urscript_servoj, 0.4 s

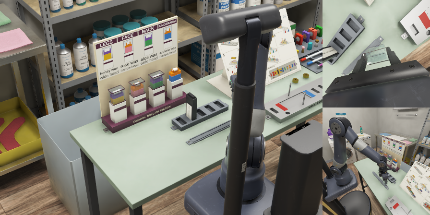R joints 44 28 100 4 43 -19, 376 -286 112, 15 -8 -99, -46 -89 0, 57. Torso joints 510. Base. Camera -764 875 1245, 67 -45 -59, -57 -82 -2
servoj([0.7603, 0.4816, 1.7475, 0.0663, 0.7490, -0.3290])
rq_move(122)
set_torso([0.510])
set_base([0.000, 0.000, 0.0000])

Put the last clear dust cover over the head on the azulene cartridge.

servoj([0.5728, 0.4984, 1.5546, 0.0576, 0.9150, -0.2664])
rq_move(131)
set_base([0.000, 0.000, -0.0002])
